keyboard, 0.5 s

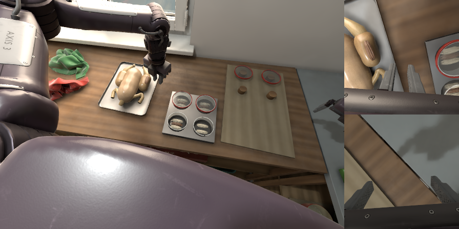R 647 538 260, 20 96 19, 67 0 -75, 110. L -68 541 470, -6 100 6, 84 8 -54, 22. Base. Camera 661, 0 88 47, 100 0 0

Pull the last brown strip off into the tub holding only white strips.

L> a59 f23 w54 k1 q19 l1
